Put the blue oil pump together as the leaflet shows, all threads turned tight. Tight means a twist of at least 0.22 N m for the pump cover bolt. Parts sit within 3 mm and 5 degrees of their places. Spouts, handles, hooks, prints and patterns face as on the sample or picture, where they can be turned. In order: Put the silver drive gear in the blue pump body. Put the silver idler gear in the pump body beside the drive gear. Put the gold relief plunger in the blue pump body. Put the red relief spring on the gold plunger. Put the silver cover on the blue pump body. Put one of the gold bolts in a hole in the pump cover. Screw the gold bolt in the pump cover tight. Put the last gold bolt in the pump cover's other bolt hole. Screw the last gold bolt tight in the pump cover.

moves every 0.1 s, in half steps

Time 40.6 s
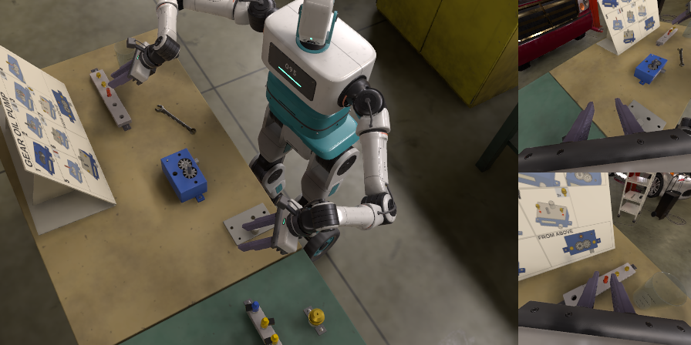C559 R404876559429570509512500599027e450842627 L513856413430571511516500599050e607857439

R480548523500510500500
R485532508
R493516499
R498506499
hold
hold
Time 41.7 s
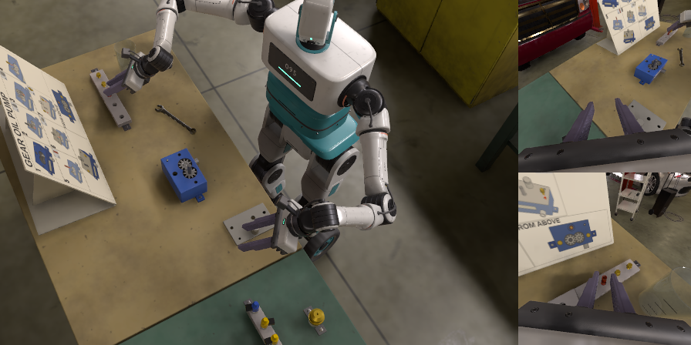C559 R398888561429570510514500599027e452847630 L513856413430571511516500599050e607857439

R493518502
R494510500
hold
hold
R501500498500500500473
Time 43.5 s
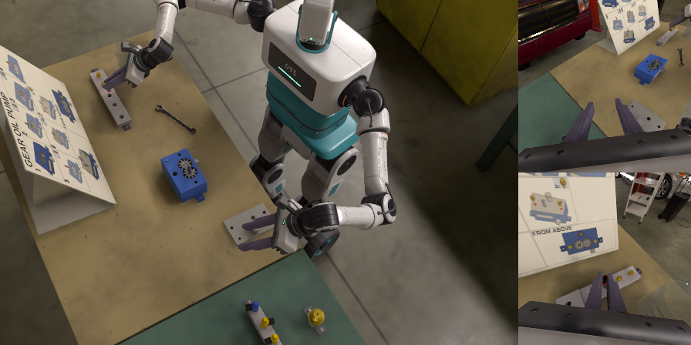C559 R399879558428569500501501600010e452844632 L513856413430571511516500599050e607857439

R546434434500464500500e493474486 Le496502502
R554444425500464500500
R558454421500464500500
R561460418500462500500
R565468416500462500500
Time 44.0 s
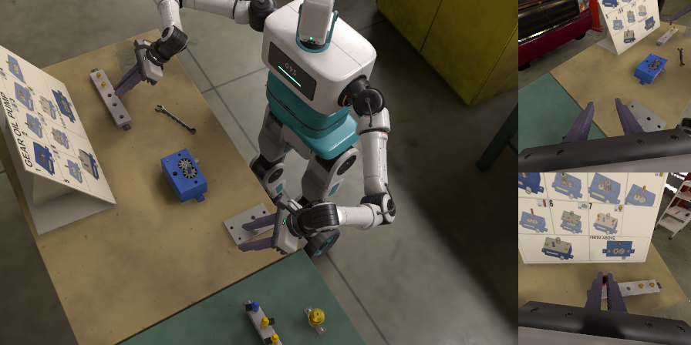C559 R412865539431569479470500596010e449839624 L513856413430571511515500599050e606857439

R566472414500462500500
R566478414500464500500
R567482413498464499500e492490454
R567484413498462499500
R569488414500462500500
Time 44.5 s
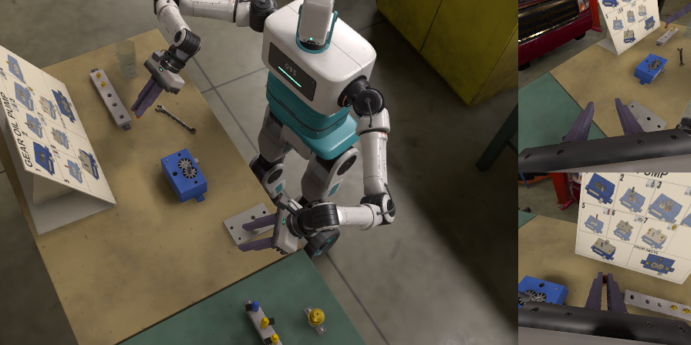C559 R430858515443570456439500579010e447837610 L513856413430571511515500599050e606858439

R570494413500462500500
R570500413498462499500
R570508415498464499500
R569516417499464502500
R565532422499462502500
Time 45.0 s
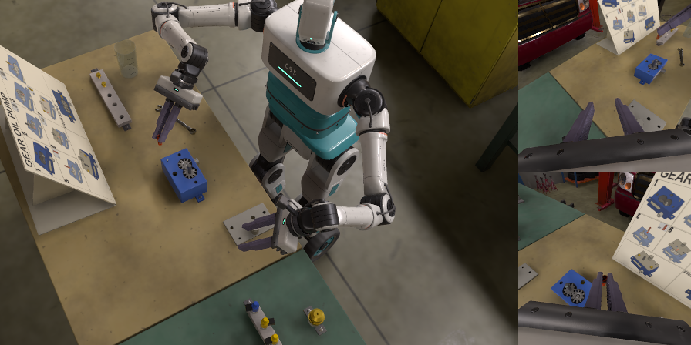C559 R451859488464570438413500550010e447839595 L513856413430571511515500599050e606858439

R559548432498464499500e506524471
R541560453498474499500
R522562474498484499500
R511552491500492500500
R501536498
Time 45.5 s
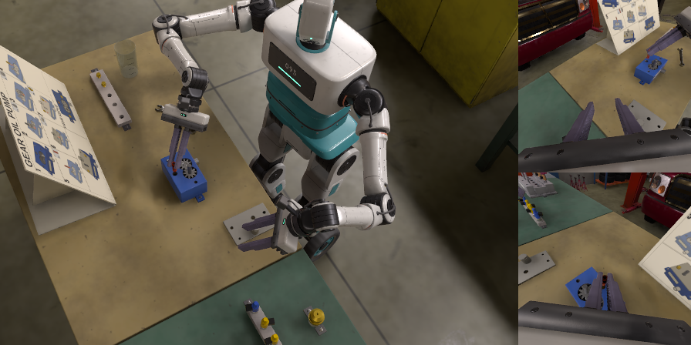C559 R461873477479569431405500530010e448846590 L513856413430571511515500599050e606857439

R500518500 L500500500
R500506500
hold
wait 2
R499502502
R499506502498500499500
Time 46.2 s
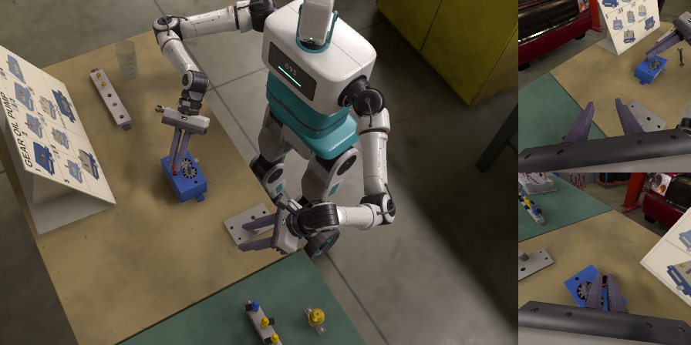C559 R461876477478570431405500530010e448848591 L513856413430571511515500599050e606857439

R499510502
R500510500
R500512500
R500510500
R499510502
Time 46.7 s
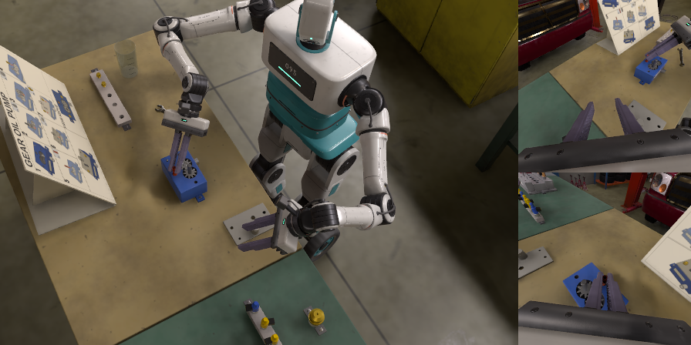C559 R461879477479569431405501530010e449850592 L513856413430571511515500599050e606857439

R500510500
hold
hold
R500504500501500498511
hold
hold
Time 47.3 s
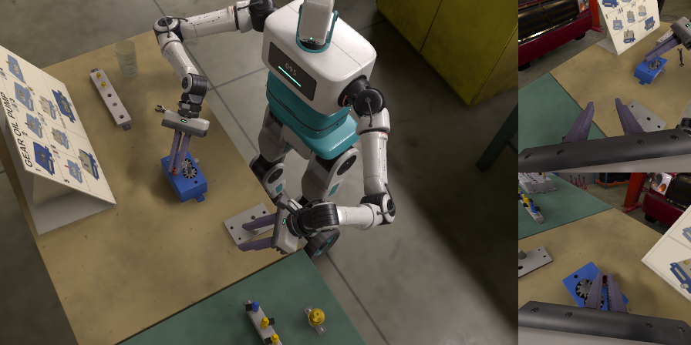C559 R461880477479569431405501530010e449850592 L513856413430571511516500599050e606857439

hold
hold
hold
hold
R500484500
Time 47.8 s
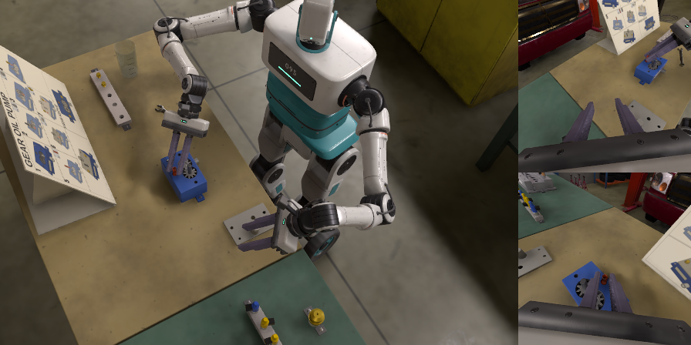C559 R461880477479570431405501530021e449850592 L513856413430571511515500599050e606857439

R500466500
R504456498500498500500
R512456495500496500500
R533464483499490502500
R556476472499484502527
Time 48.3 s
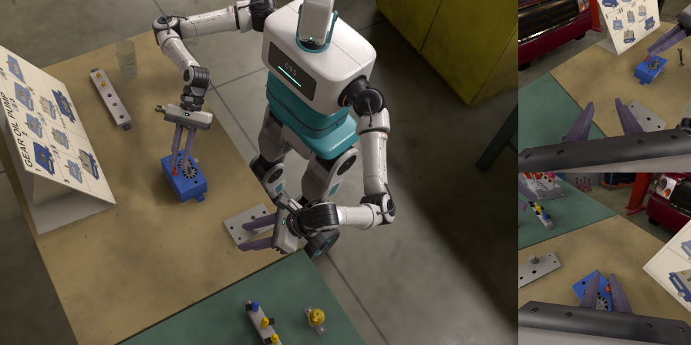C559 R466869474483569430403501525021e449845588 L513856413430571511515500599050e606857439

R575484462499478502500
R589492458500476500500e513490451
R593500456500476500500
R595504455499476502500
R596508453497474500500
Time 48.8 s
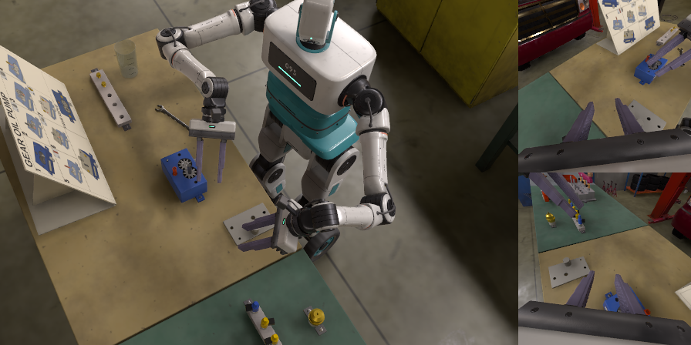C559 R488868463497569427400500504048e453844574 L513856413430571511515500599050e606857439

R593512454497474500500
R590516454497474500500
R589520452498476499500
R586530453498476499500
R577538453497476500500
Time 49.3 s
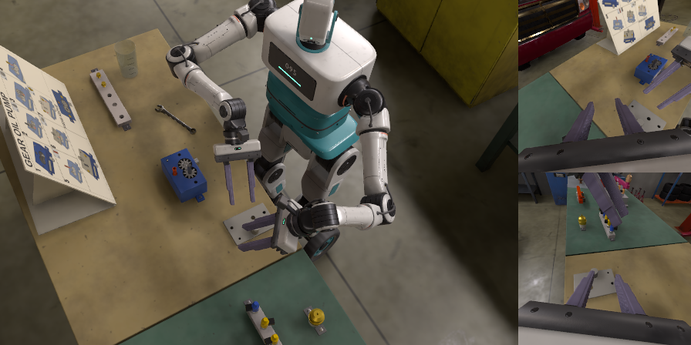C559 R513874450514568428402500480048e462847558 L513856413430571511515500599050e606857439

R559546459497480500500
R540550466498486499500
R520542477
R506528487500498500500
R501514493
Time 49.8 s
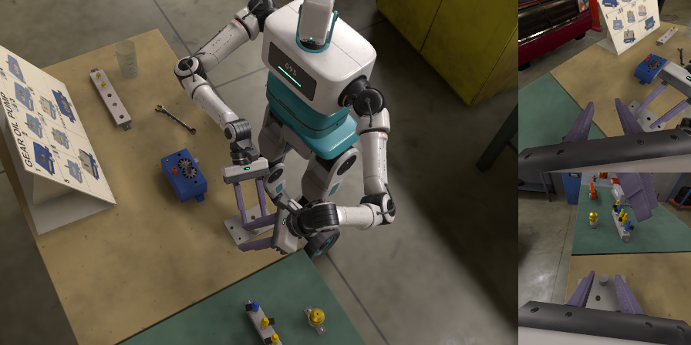C559 R523885441523567430405500469048e469853552 L513856413430571511515500599050e606857439

R501504498
hold
hold
R500516497
R502532491
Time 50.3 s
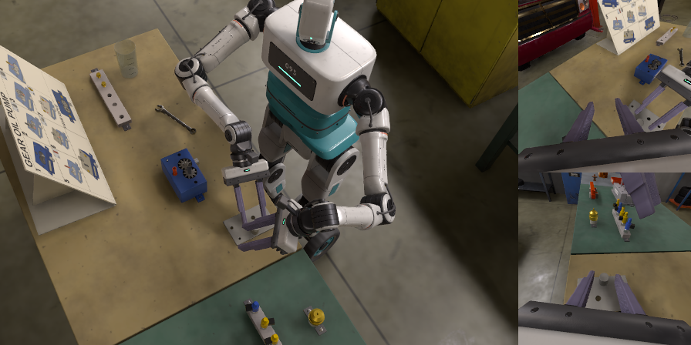C559 R523887441522567429405500470048e469854552 L513856413430571511516500599050e606857439

R505536488
R503530487497500500500
R502526489
R504520493
hold
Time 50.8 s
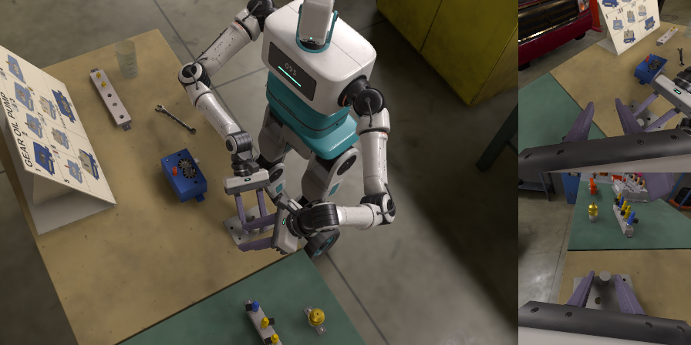C559 R524895438522567429405500470048e472858551 L513856413430571511515500599050e606857439

R500502500
R500500500500502500460
R500500500500500500460
R500500500500500500460
hold
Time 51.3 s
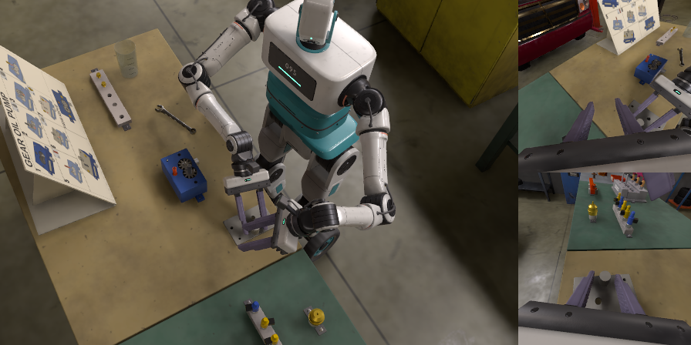C559 R524895438522566429405499470037e472858551 L513856413430571511515500599050e606857439

hold
R500500500500500500473
hold
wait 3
R499484502500504500500
R496466505500510500500
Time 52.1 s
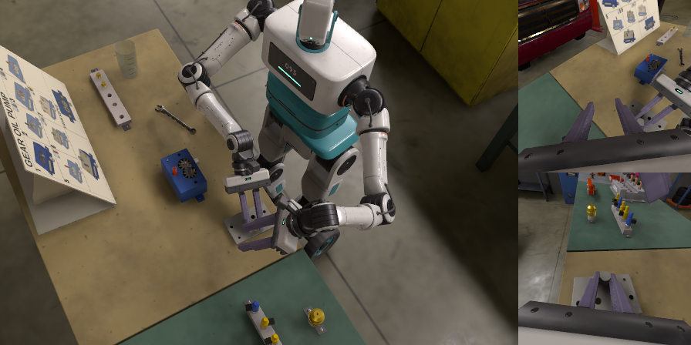C559 R524893438520567428404500472024e472858551 L513856413430571511515500599050e606857439

R494442513500518500500e491464495
R490426523500526500500e490460496
R484416534500530500500e494460495
R479410540500534500500e494454495
R476408543500536500500e495444493
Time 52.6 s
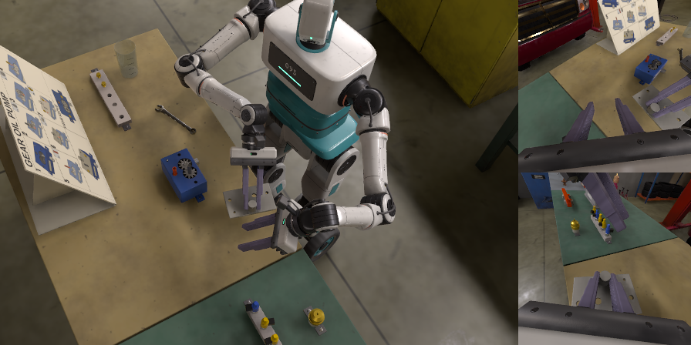C559 R520874445503566425400500496024e470847550 L513856413430571511516500599050e606857439

R474408546500536500500e499442492
R468410546500536500500e502442491
R464412548500536500500e507446492
R460414550500536500500e505442497
R454416550500538500500e507440498
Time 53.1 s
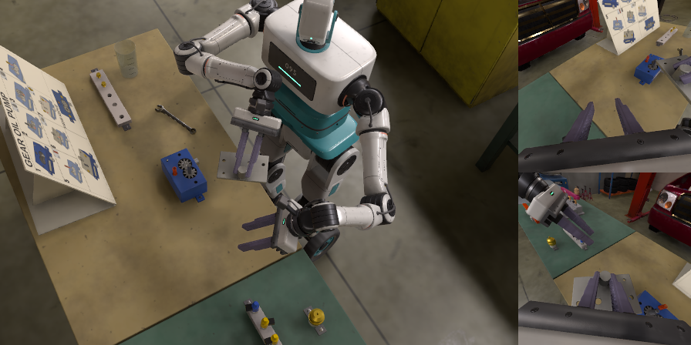C559 R511849458478566428405500530024e470832549 L513856413430571511516500599050e606857439

R446422551502538501500e503428508
R438426550502536501500e495406527
R427434551500536500500e486400546
R418448548500536500500e487408555
R408472539501536498500e489424559
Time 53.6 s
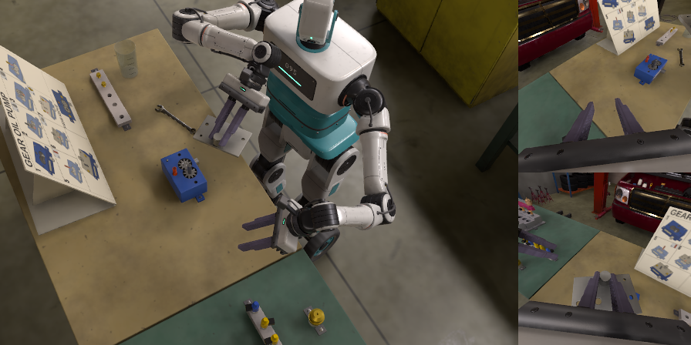C559 R491830473452566442423500564024e468809558 L513856413430571511516500599050e606857439

R402494531501536498500e488452550
R402524521500536500500e486486528
R410550512500536500500e492496512
R425570507500536500500e498508496
R441580501500536500500e503524479
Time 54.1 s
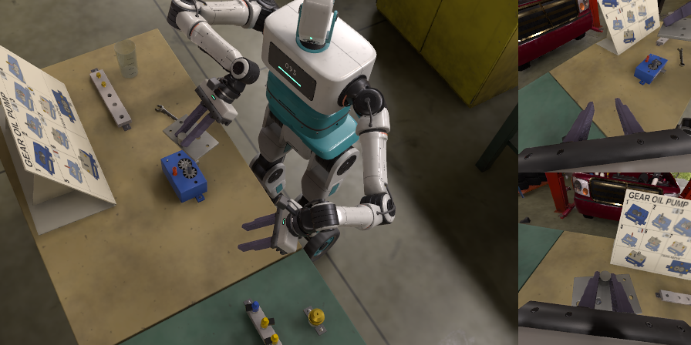C559 R466842478436567462449500586024e465803565 L513856413430571511515500599050e606857439

R455590500502536501500
R467592501502534501500
R482584500500524500500
R492570501500512500500
R497550500
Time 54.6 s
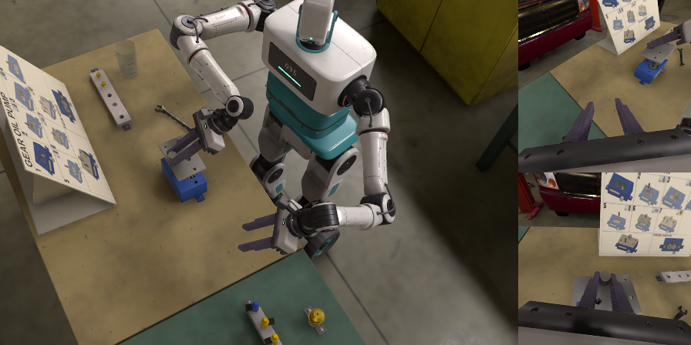C559 R460863478428566478470499595024e467814556 L513856413430571511515500599050e606857439

R501532498
R503516500
R502504501
hold
hold
hold
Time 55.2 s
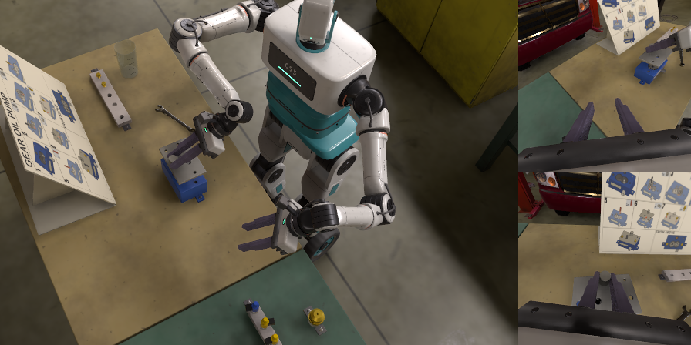C559 R460868478429566478470499595024e466817556 L513856413430571511515500599050e606857439

R503502500
R504506498
R501510498
R500510500
R500510500
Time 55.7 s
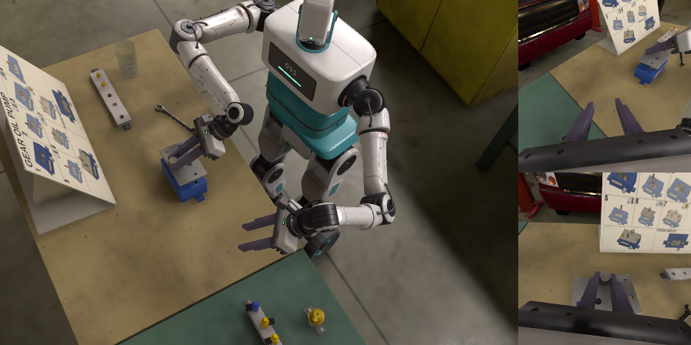C559 R460870478429566478470499595024e467818555 L513856413430571511515500599050e606857439

R500510500
R500510500
R502510501
R502510501
R500508500
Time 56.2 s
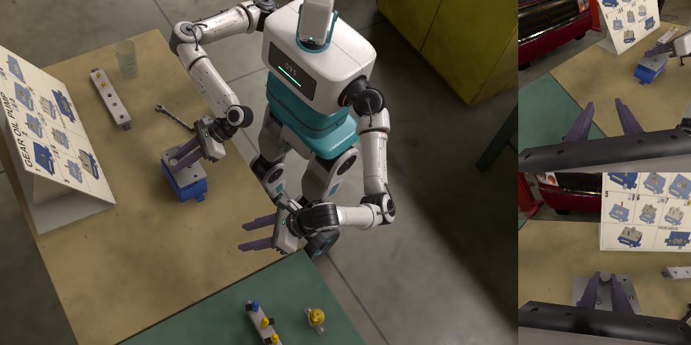C559 R460873478428566478470499595024e466819555 L513856413430571511515500599050e606857439

R500508500
R500510500
R500510500
R500510500
R502510501
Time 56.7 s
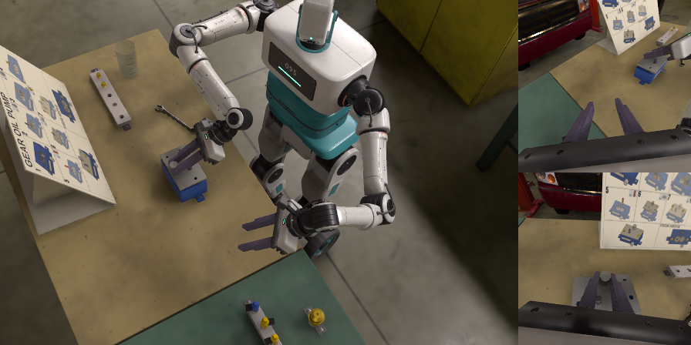C559 R460876478429566478470499595024e466821555 L513856413430571511515500599050e606857439

R502510501
R500510500
R500510500
R500510500
R500508500
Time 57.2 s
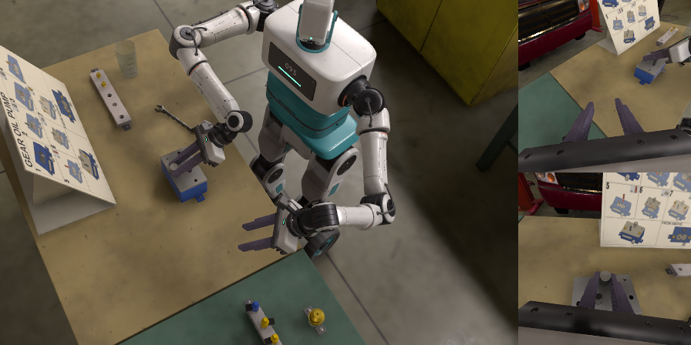C559 R460879478429566478470499595024e466822554 L513856413430571511515500599050e606857439

R500504500
hold
hold
R500500500498500499511
hold
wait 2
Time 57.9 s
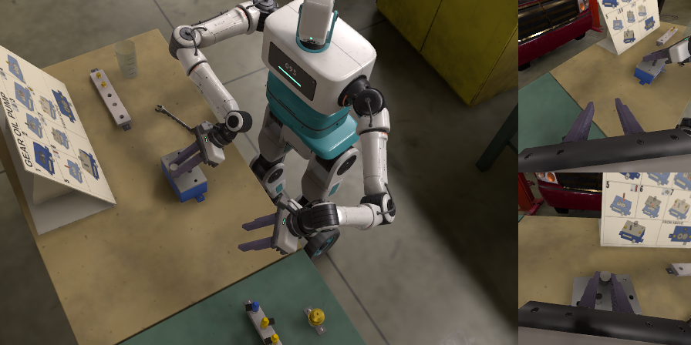C559 R460879478429567478470500595027e466823554 L513856413430571511515500599050e606857439

hold
hold
hold
hold
R500484500
R500464500
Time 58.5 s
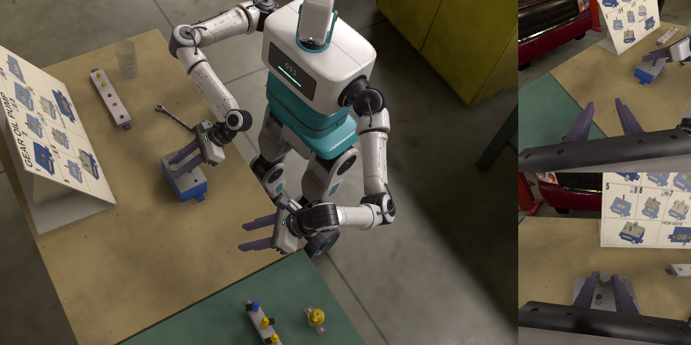C559 R460877478429567477470500595035e466822555 L513856413430571511515500599050e606857439

R500446503501494498500
R495436509504488493500
R481436526506480487500
R464444545507474485500
R451460563509470484500
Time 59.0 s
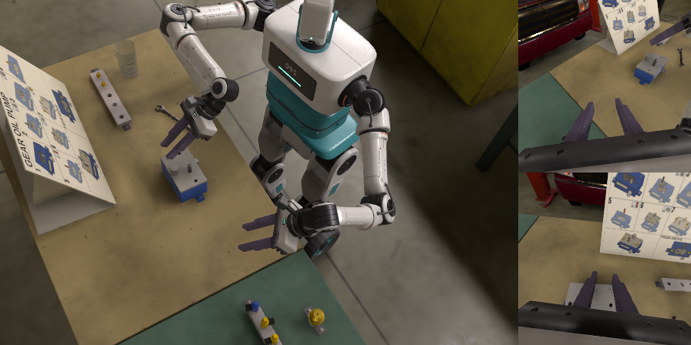C559 R455861485440574469454499589035e459814568 L513856413430571511516500599050e606857439

R444476574510470482491
R442488577512470484500
R442496577513470482500
R440502578514470483500
R439508580515470486500e490516594
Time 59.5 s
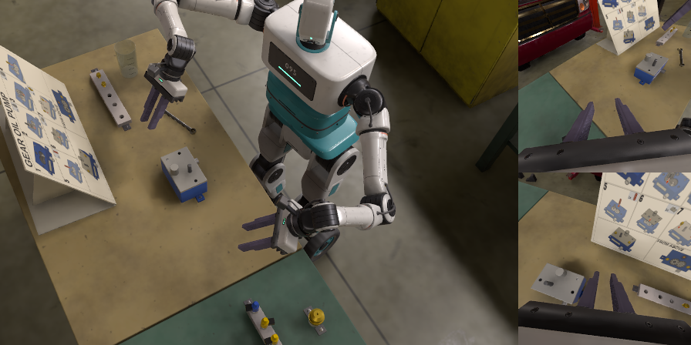C559 R439859507464586464430500571026e449818600 L513856413430571511516500599050e606857439

R441512581516470487500
R441512581516470487500
R441516581518470489500
R441516581519470490500
R441520581518468492500
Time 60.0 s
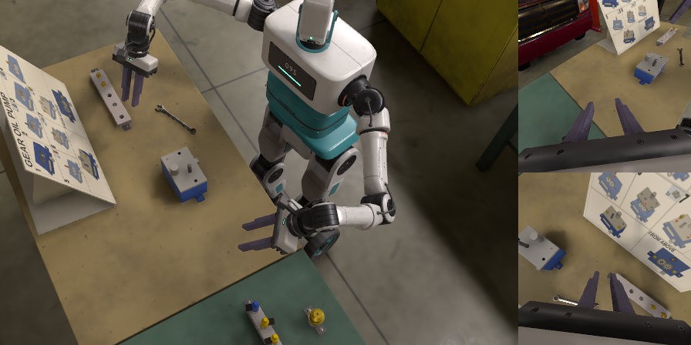C559 R424862528482594470414500551026e449823619 L513856413430571511516500599050e606857439

R439522582519468493500
R439524582521470494500
R438526581521470494500
R438528581520470496500
R438532581521470497500
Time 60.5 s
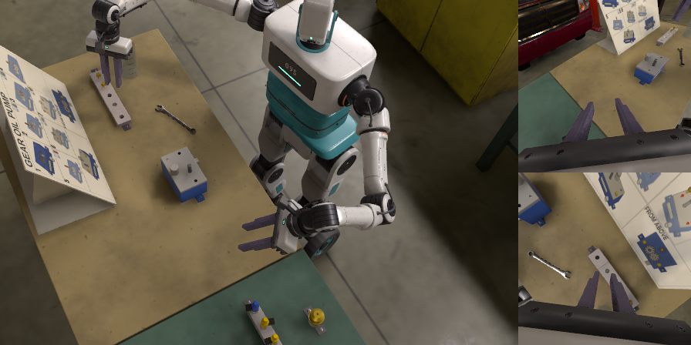C559 R406870553497599485402500521026e449826622 L513856413430571511515500599050e606857439

R439536580521468500500
R443542575521470500500
R451550563516476500500
R462554547511484502500
R479544527e500506506
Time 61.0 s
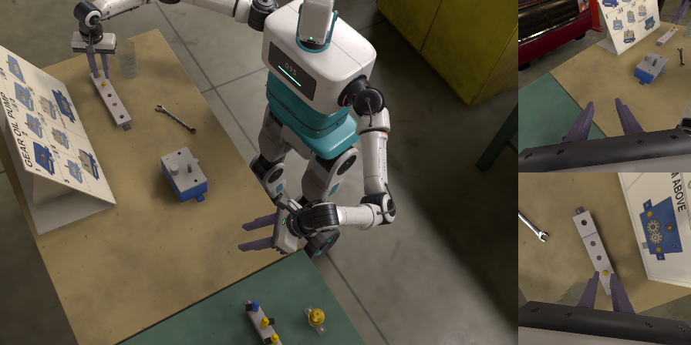C559 R393883571500600500400500499026e448829620 L513856413430571511515500599050e606857439

R493532508502498501500
R498516499
hold
R500500500
hold
R500500500
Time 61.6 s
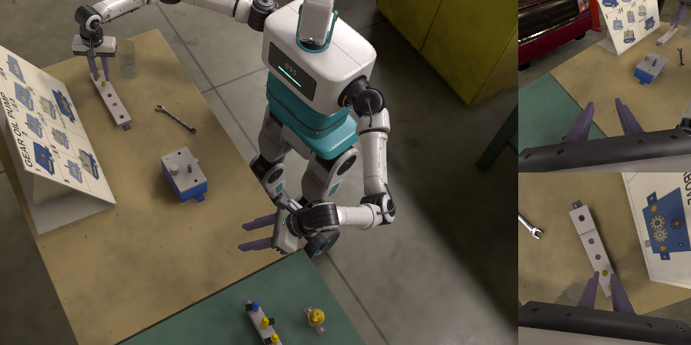C559 R393886571500600500400500499026e449829621 L513856413430571511515500599050e606857439

R500510500
R502520501501500498500
R502524501
R501524498
R500520500
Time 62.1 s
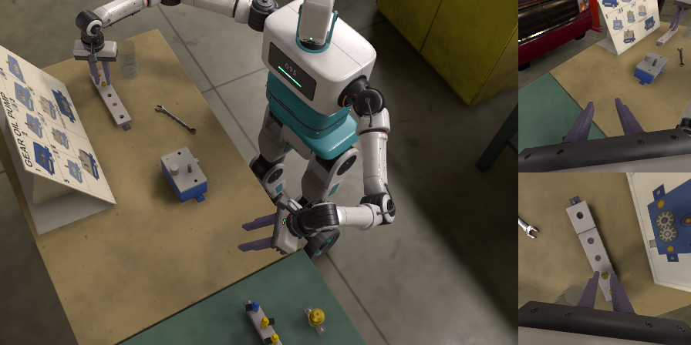C559 R393892571500600500400500499026e448831621 L513856413430571511516500599050e606858439

R500514500
R500508500
hold
hold
R500500500500500500474
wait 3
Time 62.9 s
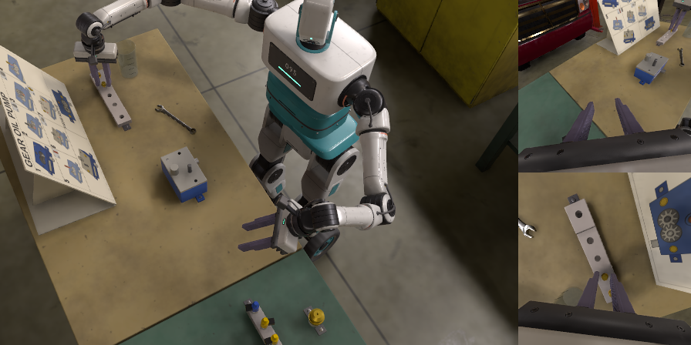C559 R393893571500600500400500499026e448832621 L513856413430571511516500599050e606858439

hold
hold
hold
hold
R500488500
R500476500
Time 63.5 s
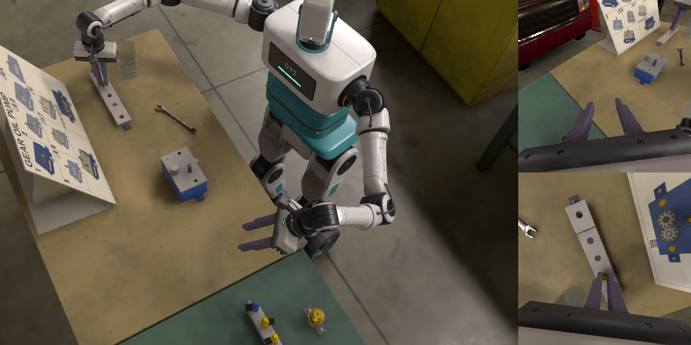C559 R393892571500600500400500499011e449831621 L513856413430571511515500599050e606858439

R505470494500494500500
R513470485500486500500
R528470471500478500500
R541470459500472500500
R549470450500466500500
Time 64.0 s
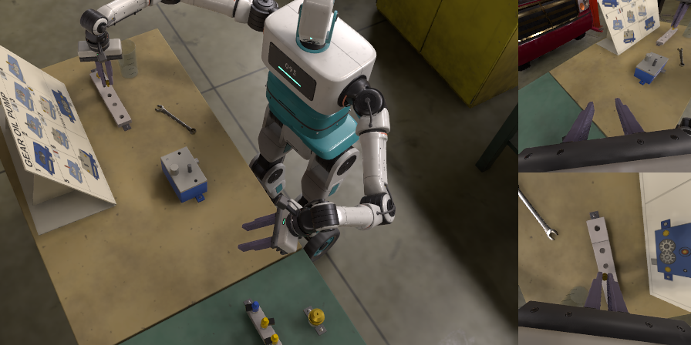C559 R399884565500600500401500483011e448829620 L513856413430571511515500599050e606858439

R554472446501464498500
R556476445501464498500
R555478442498464499500
R555480442498464499500
R555480442501464498500
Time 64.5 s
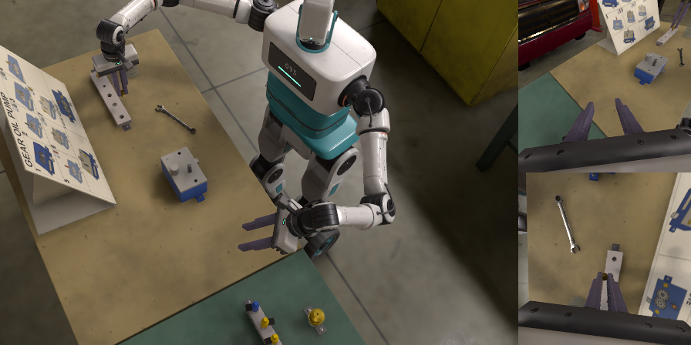C559 R415877548500600500415500447011e448826614 L513856413430571511515500599050e606857439

R555480442501464498500
R555482442500464500500e500486466
R557484443498464499500e502484464
R557484443498464499500
R555484442500464500500
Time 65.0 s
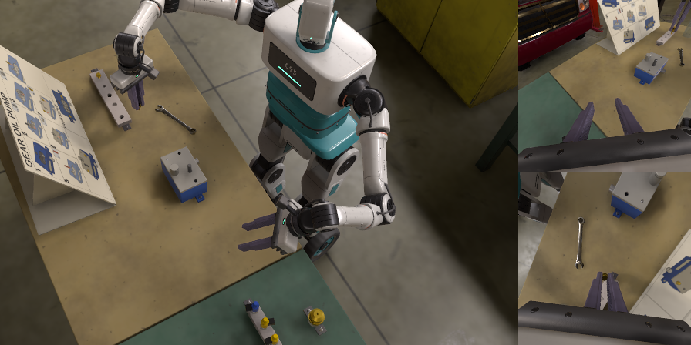C559 R430872531500600501439500421011e448823603 L513856413430571511515500599050e606858439

R555484442500464500500
R555484442498464499500
R555484442498464499500
R555486442500464500500
R557488441500464500500
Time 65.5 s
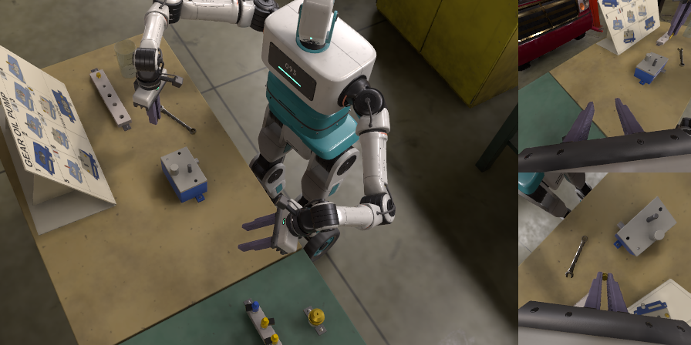C559 R444868516500600501466501406011e450820589 L513856413430571511515500599050e606857439

R557490441500464500500e520480443
R557492441500464500500e525470450
R554494444497466500500e523478452
R550498448498470499500
R542506457500480500500
